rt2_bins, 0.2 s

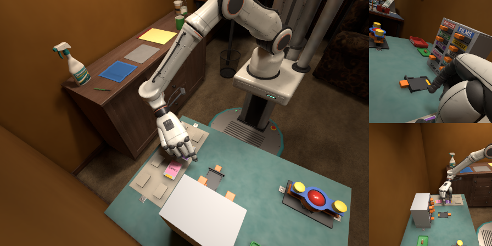R 654 -42 61, -10 39 -92, 57 77 27, 40, tips 21 24 176, 22 109 178, 8 62 105, -14 57 94, -31 56 84. Base. Camera 939 200 719, -46 -43 -78, -61 79 -7

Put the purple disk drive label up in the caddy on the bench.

0 130 121 127 116 133 164 180 128 128 128 128 128 128 128 128 128 128 128 128 128 128 128 128 128 128
